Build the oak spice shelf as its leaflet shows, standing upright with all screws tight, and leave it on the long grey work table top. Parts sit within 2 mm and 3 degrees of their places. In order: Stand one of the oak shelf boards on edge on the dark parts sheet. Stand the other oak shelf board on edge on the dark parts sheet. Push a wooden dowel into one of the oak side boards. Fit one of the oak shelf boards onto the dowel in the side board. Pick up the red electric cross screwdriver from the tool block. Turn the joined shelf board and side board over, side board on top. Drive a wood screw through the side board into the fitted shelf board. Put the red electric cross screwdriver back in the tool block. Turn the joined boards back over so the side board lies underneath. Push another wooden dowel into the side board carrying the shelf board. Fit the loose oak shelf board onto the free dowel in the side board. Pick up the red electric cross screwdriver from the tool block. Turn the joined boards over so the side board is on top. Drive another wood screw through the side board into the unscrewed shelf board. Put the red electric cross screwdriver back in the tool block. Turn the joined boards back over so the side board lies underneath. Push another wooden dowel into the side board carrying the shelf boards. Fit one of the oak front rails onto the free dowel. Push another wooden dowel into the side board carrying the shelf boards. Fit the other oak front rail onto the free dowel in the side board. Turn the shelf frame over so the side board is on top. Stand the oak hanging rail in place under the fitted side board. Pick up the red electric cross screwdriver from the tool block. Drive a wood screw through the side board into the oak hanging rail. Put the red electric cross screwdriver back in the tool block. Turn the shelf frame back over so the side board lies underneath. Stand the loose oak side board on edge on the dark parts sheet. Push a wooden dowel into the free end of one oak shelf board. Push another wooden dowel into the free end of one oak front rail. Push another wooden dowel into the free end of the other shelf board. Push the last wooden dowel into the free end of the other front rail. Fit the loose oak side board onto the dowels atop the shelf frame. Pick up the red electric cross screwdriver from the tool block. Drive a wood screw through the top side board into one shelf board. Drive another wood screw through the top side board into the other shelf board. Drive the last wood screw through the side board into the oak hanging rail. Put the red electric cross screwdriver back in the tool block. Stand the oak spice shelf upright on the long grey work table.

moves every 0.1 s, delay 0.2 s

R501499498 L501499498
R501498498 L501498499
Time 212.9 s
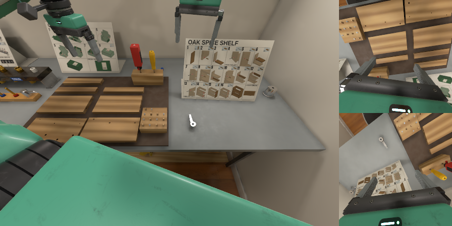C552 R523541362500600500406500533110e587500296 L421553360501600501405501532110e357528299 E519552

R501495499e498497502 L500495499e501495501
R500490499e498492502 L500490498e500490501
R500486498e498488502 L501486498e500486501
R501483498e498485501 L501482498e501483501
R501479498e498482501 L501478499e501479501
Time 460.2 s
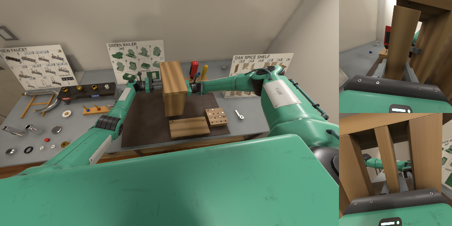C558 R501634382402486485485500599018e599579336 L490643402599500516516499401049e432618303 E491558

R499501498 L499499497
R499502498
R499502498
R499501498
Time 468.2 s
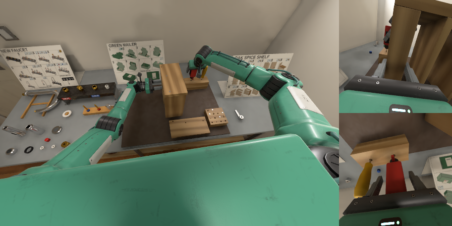C558 R544636427493586550401500487075e610582330 L490644402599499516516500401049e432618303 E491558

R499499499500500500460
R499499499500500500460
R500498499500500500490
R500498499500500500490
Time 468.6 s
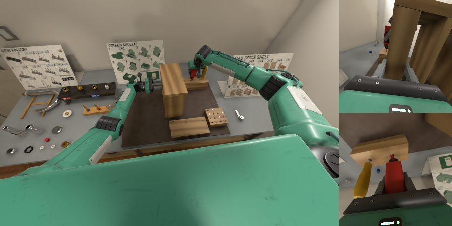C558 R544636427493587550401500487042e609582330 L490644402599499516516500401049e432618303 E491558

R500498498500500499490
hold
hold
hold
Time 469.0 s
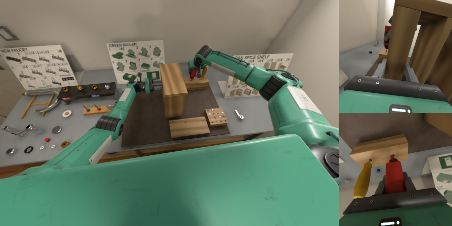C558 R544636427493587549401499487042e609582330 L490643402599499516516500401049e432618303 E491558

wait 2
R500494499
R500488499
R500477499
R500468498
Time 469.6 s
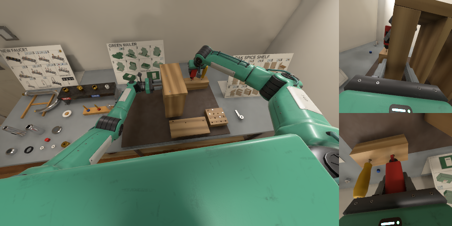C558 R544636427493587549401500487042e610582330 L490643402599499516516500401049e432619303 E491558

R500458498e501482505
R500455497500499500500e501481505
R501458492500495500500e505482502
R502466483499490499500
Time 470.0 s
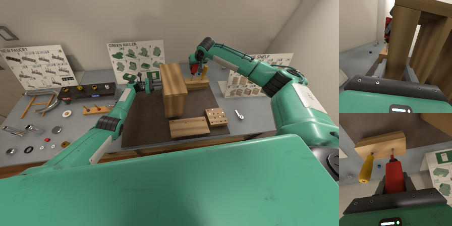C558 R544624427493587549401500487042e611577331 L490643402599499516516500401049e432619303 E491558

R507481465497479498500
R511495448495469498500
R514502439495463498500
R514503437496462498500
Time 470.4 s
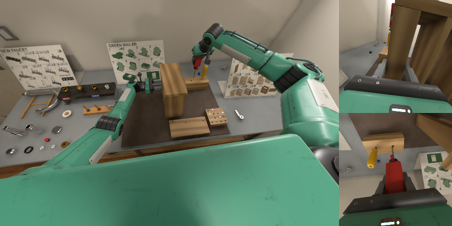C558 R545611420487588546404501470042e618570328 L490643402599499516516500401049e432619303 E491558

R514504436497462500500e536495465
R513504435498461501500
R514503435500461503500
R514502436501461505500
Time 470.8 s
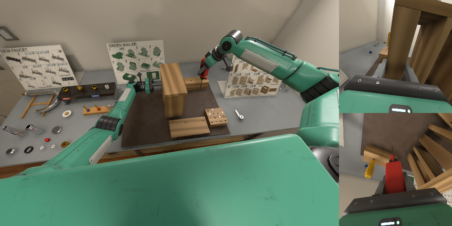C558 R551612394468590529434500425042e635569313 L490643402599499516516500401049e432618303 E491558

R515503436501462506500
R514504439501466505500
R509508457501479503500
R504512479500491501500
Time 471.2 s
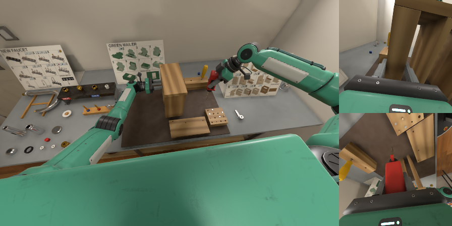C558 R558614368453588507484499401042e648567296 L490643402599499516516500401049e432618303 E491558

R500512493
R500508498500500500500
R500503498
hold
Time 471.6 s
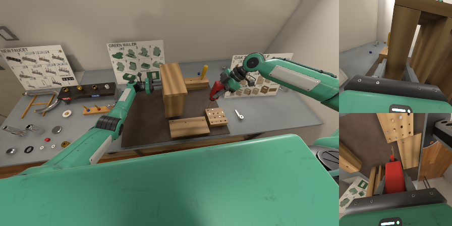C558 R560619356450587498503500400042e651566290 L490643403599499516516500401049e432618303 E491558

hold
hold
hold
R505498495
